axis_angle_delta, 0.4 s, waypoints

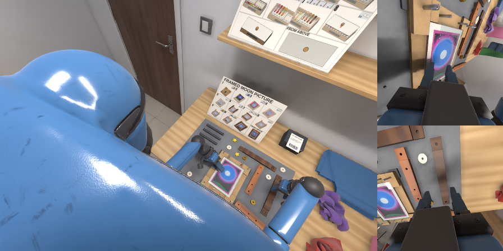R 457 -232 121, 3 0 -100, 12 -99 0, 50. L 367 64 65, 6 -74 -67, 7 -67 74, 30. Base. Camera 82 46 932, 38 35 -86, 68 -74 0

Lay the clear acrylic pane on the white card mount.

right position: 0.9 -0.6 0.1; rotation: -0.14 0.87 -0.48 2.1
left position: -0.1 0.2 -0.9; rotation: 1.00 0.10 0.00 17.6
base: 0.0 0.0 0.0
